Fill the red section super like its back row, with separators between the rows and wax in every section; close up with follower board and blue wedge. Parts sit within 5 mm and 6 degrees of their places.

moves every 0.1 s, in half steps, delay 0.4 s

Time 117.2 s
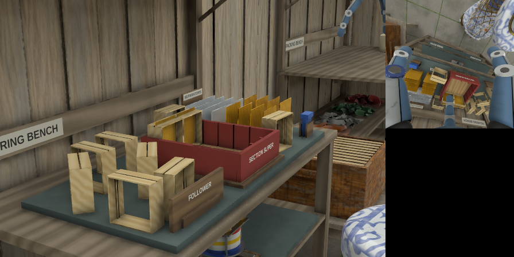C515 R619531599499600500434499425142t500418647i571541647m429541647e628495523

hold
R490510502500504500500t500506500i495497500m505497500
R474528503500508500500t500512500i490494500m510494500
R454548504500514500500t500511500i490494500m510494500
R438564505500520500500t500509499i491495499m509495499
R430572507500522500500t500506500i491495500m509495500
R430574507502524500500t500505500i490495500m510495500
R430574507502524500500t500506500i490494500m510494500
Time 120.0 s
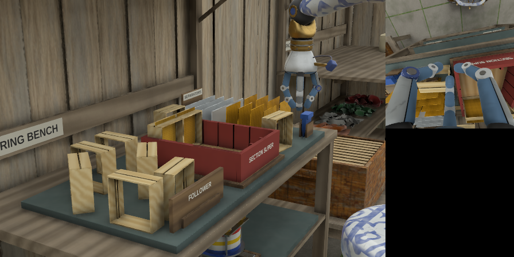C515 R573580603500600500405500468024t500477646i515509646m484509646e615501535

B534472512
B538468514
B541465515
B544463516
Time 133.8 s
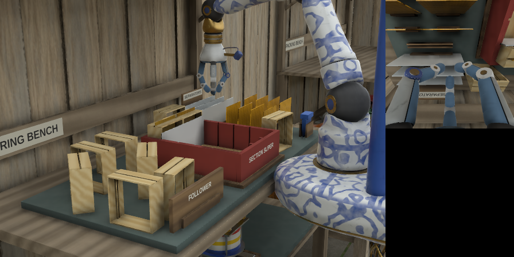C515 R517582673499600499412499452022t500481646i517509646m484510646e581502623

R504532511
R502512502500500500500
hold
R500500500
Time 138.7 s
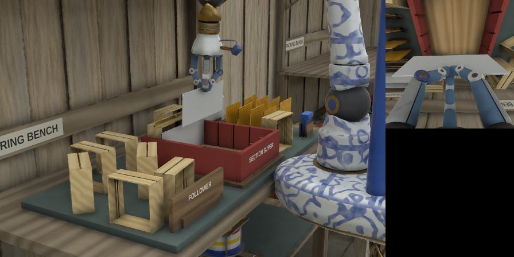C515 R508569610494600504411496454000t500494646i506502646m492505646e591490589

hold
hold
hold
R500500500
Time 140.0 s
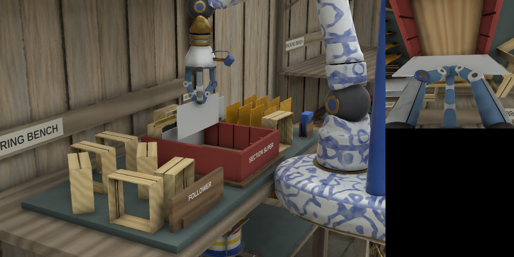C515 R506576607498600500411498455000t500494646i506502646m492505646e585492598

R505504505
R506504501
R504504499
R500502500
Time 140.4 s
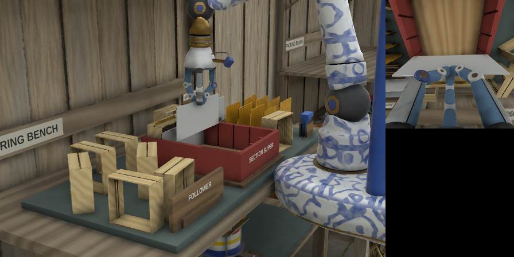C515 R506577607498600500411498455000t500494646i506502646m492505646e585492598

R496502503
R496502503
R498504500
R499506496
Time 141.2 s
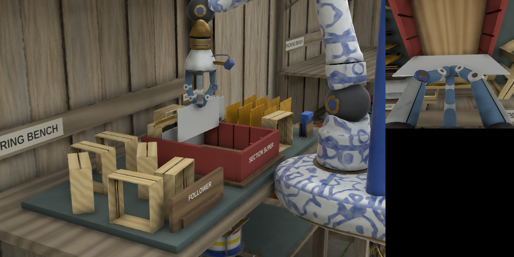C515 R506579608498600500411498455000t500494646i506502646m492505646e585493599

R499526494504500497500
R499540496
R502548498
R500550500
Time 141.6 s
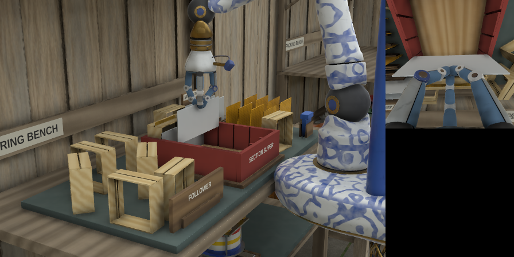C515 R506579607498600500411498455000t500494646i506502646m492505646e584493599

R500548498
R500534498
R500522500t500516490i480489484m521487484
R500510500t500506497i493496496m508495496
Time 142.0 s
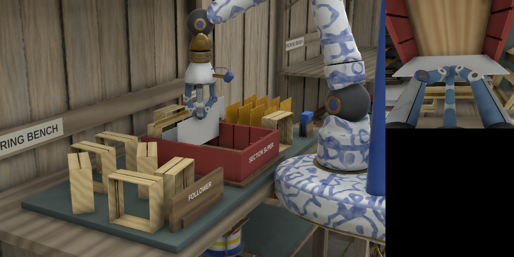C515 R506587607499600502411500455000t500494646i506502646m492505646e582494601

Rt500499500i501500500m499500500
Rt500499500i501501500m499501500
Rt500499499i501501499m499501499
Rt500498499i501501499m499501499
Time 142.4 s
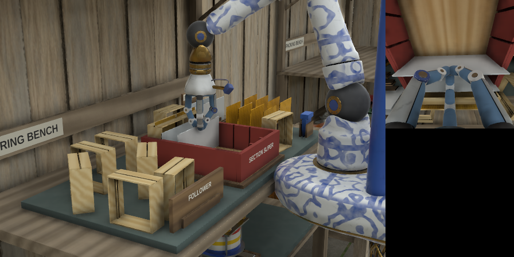C515 R506595607499600502411500455000t500493646i506502646m492505646e579495604

Rt500497500i503502500m498501500
Rm498501499
Rt500498500i503502500m499501500
Rt500498500i502502500m500499500
Rt500498501m500499501
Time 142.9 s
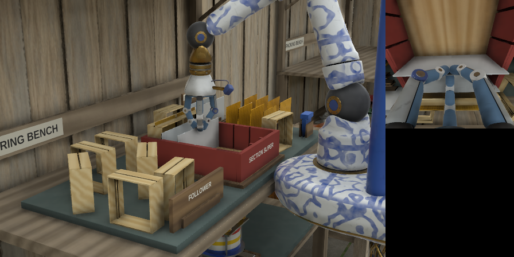C515 R506595607499600502411500455006t500490645i508504646m489507646e579495604

Rt500498501i501501501
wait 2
R500476502t500497500i502502500m498501500
R502454510t500495500i504503500m496503500
R504438532
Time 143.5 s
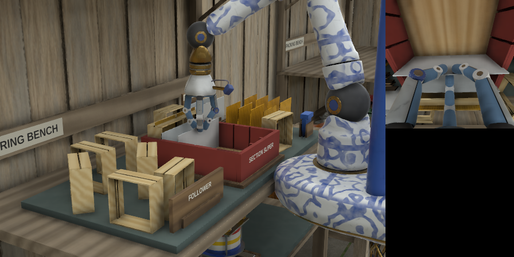C515 R506595607499600502411500455012t500486647i512507646m487507647e579495604

R507440558500498498500
R507460584
R510484600
R510498608e501512549
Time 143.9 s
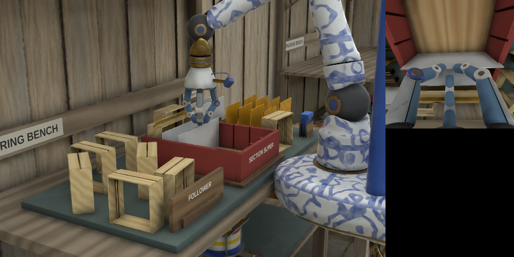C515 R506589608499600502411500455019t500482647i515509647m485509647e581494603

R510500608500498500500
R512500608
R512500608
R510500606500500500500
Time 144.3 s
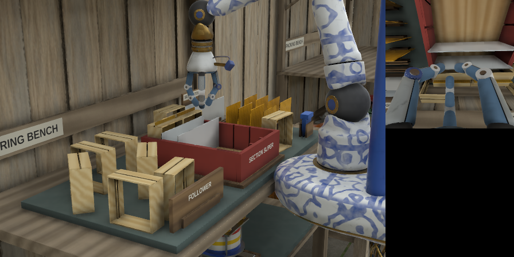C515 R508582626500600501411500454022t500481647i516510647m483510647e583494605

R512500606
R512500606500498500500
R512500606
R510502608
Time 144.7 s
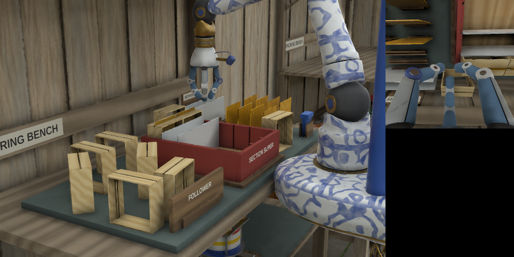C515 R510582649499600500412500453022t500481647i516510647m483510647e583498616

R509504604502498500500
R509518594
R507532580
R504546554
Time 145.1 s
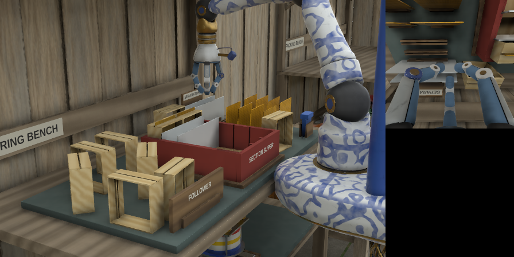C515 R512582671499600499412499452022t500481647i516510647m483510647e581505628

R502548530
R503532514e501516518
R501512504500500500500
R500500500
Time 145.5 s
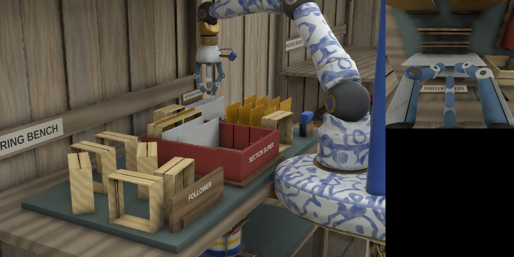C515 R513586688500600499413499451022t500481647i516510647m483510647e577514639

hold
R500500498
R500508500
R500514500502502500500
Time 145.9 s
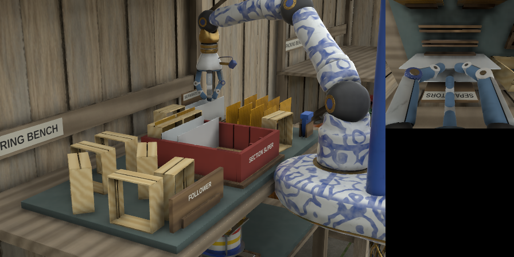C515 R514592693500600499413500451022t500481647i516510647m483510647e577518643

R500520500
R500520498t500503500i497498500m503498500
R500518498t500505500i496497500m505497500
R500512500t500505500i495497500
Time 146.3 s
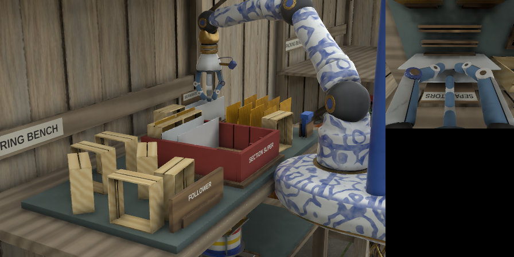C515 R514593693500600500413500452022t500481647i516510647m483510647e577518643

Rt500505500i495497500m505497500
Rt500505500i495497500m505497500
R500500500t500505500i495497500m505497500
Rt500505500i495497500
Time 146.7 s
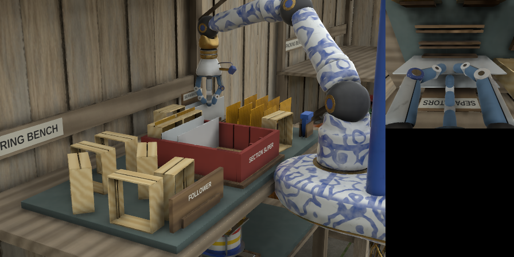C515 R514597692500600500412500452015t500485647i514508647m486508647e577519643

Rt500500499i494497499m501499499
Rt500508495i488494492m513492491
Rt500517490i479489484m524486483
Rt500523486i473486477m531483475
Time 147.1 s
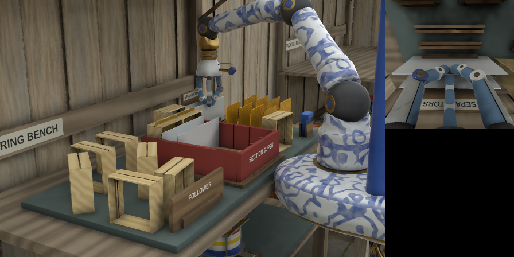C515 R514598692500600500412500452005t500490647i509505648m490506648e577519643

Rt500521486i474487478
Rt500520487
Rm529483476
Rm529483477
R500496500
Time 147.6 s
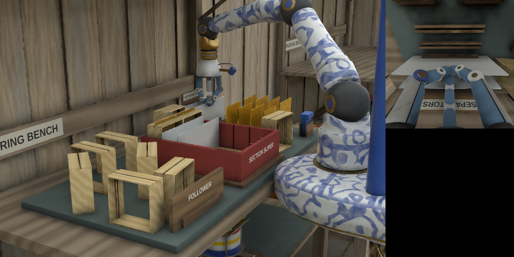C515 R514598692500600500412500452000t500493645i506502646m492505647e577519643

R502476500
R505454495
R522440478500500502500
R543436457503500506500
R561432444504502509500
R568428437504502509500
R569430434504502509500
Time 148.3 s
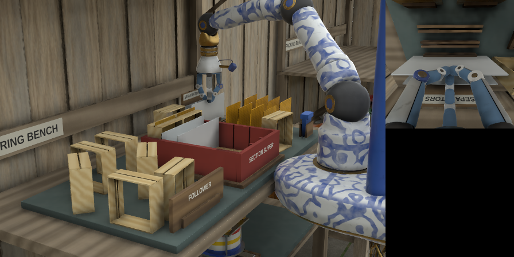C515 R514593692500600500412500452000t500493645i505502646m492505647e577517642

R566434429504502509500
R547448416
R521464403500500502500
R492480394
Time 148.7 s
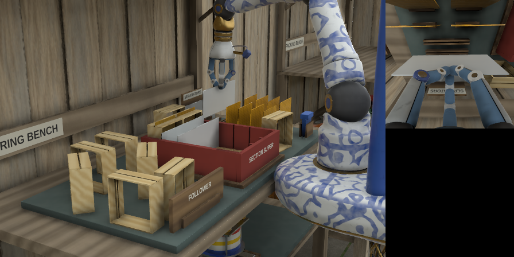C515 R525579682494600504412496453000t500493645i506502646m492505647e590503628

R477492388498500498500t499519488i474486478m529483476
R471498385495500497500
R469498386495500497500
R468498384495500497500e492502426
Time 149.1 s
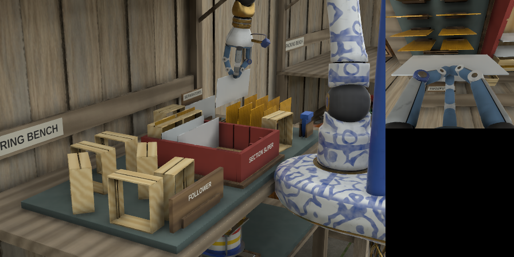C515 R534569665489599507412493454000t500493645i506502646m492505647e596492602

R468498384495500497500
R469498386
R469498388497498496500
R469500388495498497500e503508453
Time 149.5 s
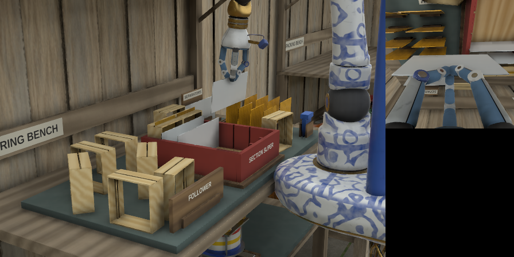C515 R529568642490599506411494454000t500493645i506502646m492505647e594490584

R468508392495500497500e499506464
R474524424493500495500e494500503
R478536457491500494500t499519488m530484476e490492545
R485528483491500496500
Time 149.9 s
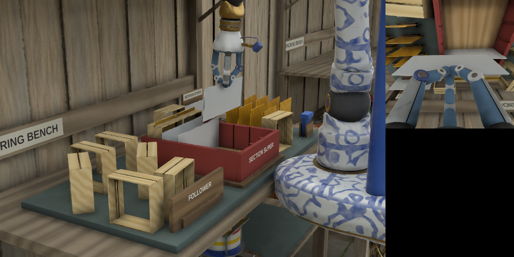C515 R523567618493600505411496454000t500493645i506502646m492505647e594491570

R492514491494500499500
hold
hold
hold
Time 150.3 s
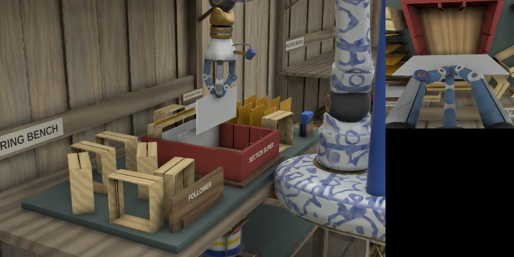C515 R518571602496600502411497454000t500493645i506502646m492505647e593491569

R500502498
R500506498502500500500
R498510498504500501500
R498510498
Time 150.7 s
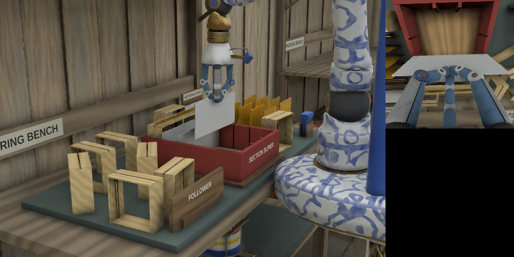C515 R517574600497600498411497454000t500493645i506502646m492505647e592491573

R498508500
R498506502
R499504504
R498502502502500500500
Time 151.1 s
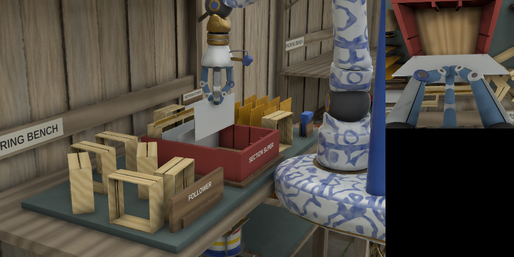C515 R517575600497600500411497454000t500493645i506502646m492505647e592491572

R503504504
R505504507
R507504505
R507506505t500519487
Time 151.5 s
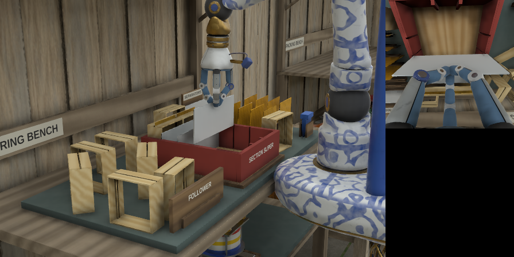C515 R516577600497600500411497454000t500493645i506502646m492505647e592491574

R503508504
R501508506
R499508506
R500500502500500500500
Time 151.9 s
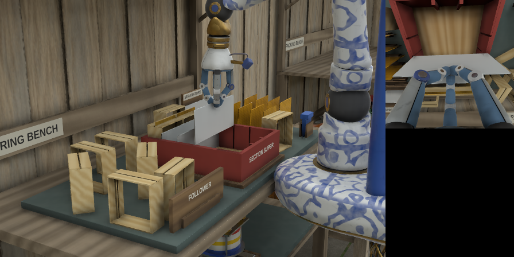C515 R517577600497600501411498454000t500494645i506502646m493506647e592491573

hold
hold
hold
R500498500
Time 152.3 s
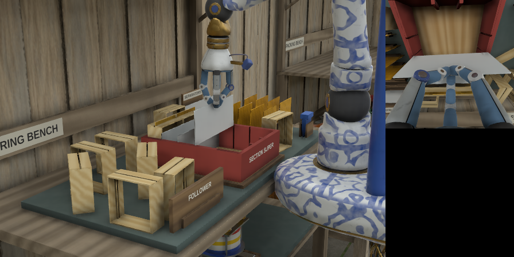C515 R516577600497600501411498454000t500494644i506502646m493507646e592491574

hold
R500496500
R500486500
R500478500
R500476498
R500480500
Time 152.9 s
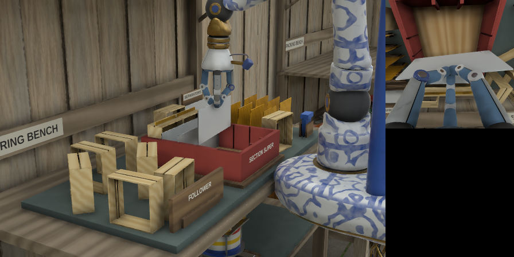C515 R517577601497600501411497454000t500494645i506502646m493506646e592491573

R500488500
hold
hold
hold
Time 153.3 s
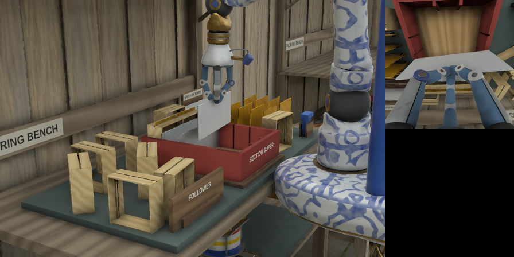C515 R517574600497600501411497454000t500494645i506502646m493506646e592491571

R500504500500504500500
R500508500500508500500
R502510500500510500500
R502512500502508500500
R500512498502508500500
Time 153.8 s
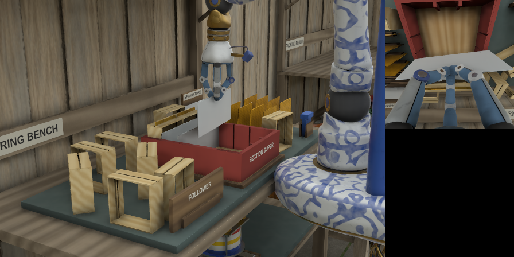C515 R517572600497600501411497454000t500494645i506502646m493506646e593491571

R500510498500508500500
R500508500500506500500
R500506502
R498504502
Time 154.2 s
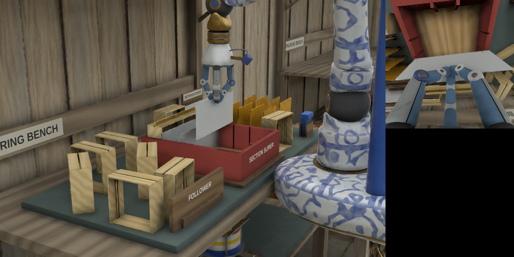C515 R517574600497600502409498460000t500494645i506502646m493506646e592491571

R496504503
R499504504
R503502507
R507502505
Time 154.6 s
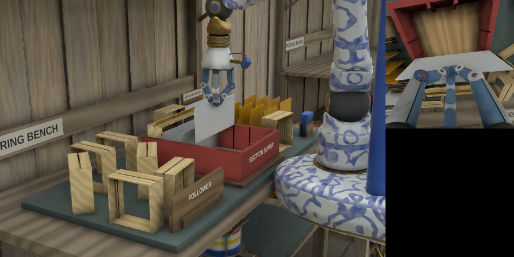C515 R517576600497600502407498463000t500494645i506502646m493506646e592491571

R506502499
R500504500
R496502503e496500499
R498502502e497500494
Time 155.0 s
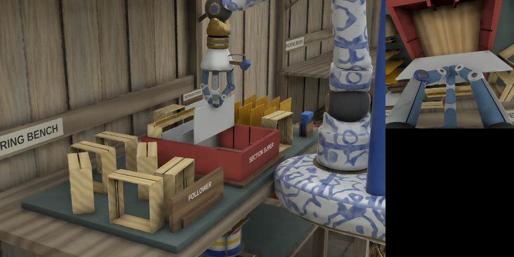C515 R517577601497600502407498463000t500494645i506502646m493506646e592491573

R504502497e500502490
R502504500e502500500
R496504503e499498508
R496504501e499498508
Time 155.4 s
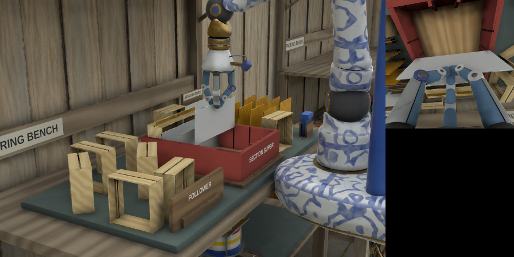C515 R517578601497600502407498463000t500494645i506502646m493506646e591491572

R499504496e500500502
Re502500498
hold
hold
